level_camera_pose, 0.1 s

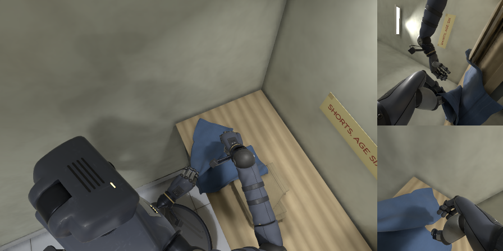R 71 1009 411, -3 99 13, -23 -13 96, 37, tips 15 20 124, 21 73 125, 4 73 125, -12 73 122, -27 76 110. L -66 1046 308, 38 51 77, -66 73 -16, 0, tips 16 -39 125, 21 -52 126, 2 -47 125, -12 -47 122, -27 -49 110. Base. Camera 1916, -8 89 46, 100 9 0
R518752353497599513477487596037t500500500i500500500m500500500r500500500l500500500 L484761327538551577434573484000t500500500i500500500m500500500r500500500l500500500 B500500500

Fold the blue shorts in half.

R515753359498599511485489598038m500501500 Lt504463481i498523489m503509495r500499500
